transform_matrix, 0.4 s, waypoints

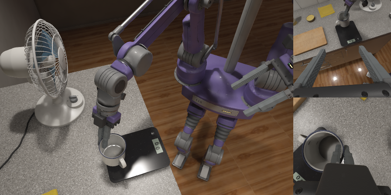R 548 -281 109, 37 -4 -93, -8 -100 1, 7. L 363 66 337, 42 -61 -68, -85 -53 -5, 80. Camera 803 18 797, -56 -29 -78, -46 89 -1
right matrix: 0.925 -0.084 0.370 0.548 -0.076 -0.996 -0.038 -0.281 0.372 0.007 -0.928 0.109; gripper: 0.007
left matrix: 0.331 -0.846 0.417 0.363 -0.591 -0.531 -0.607 0.066 0.735 -0.046 -0.676 0.337; gripper: 0.080

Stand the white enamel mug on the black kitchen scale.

right matrix: 0.930 -0.059 0.362 0.508 -0.054 -0.998 -0.021 -0.249 0.363 0.000 -0.932 0.096; gripper: 0.000
left matrix: 0.331 -0.846 0.418 0.363 -0.591 -0.531 -0.607 0.066 0.735 -0.046 -0.676 0.337
